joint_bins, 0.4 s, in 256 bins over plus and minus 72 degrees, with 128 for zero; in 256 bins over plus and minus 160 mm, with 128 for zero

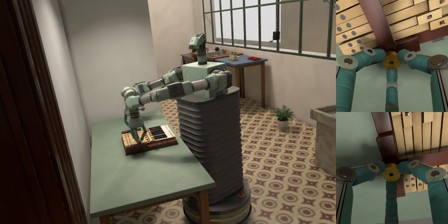R joints 67 44 -65 102 -149 127 160, 499 -252 86, 0 0 -100, 88 47 0, 22, tips 0 -19 146, 16 9 146, -17 9 146. L joints 94 3 -109 61 -104 90 -160, 588 -2 86, 0 0 -100, -99 16 0, 23, tips 0 18 146, 17 -9 146, -18 -10 146. Torso joints 349. Base. Camera 1261 1468 771, -50 -81 -31, -82 56 -12

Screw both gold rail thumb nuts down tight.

128 128 128 128 128 128 128 61 128 120 129 135 131 129 122 131 129 128 128 128 128 128 128 128 61 128 135 128 134 124 129 122 125 129 128 128 128 128
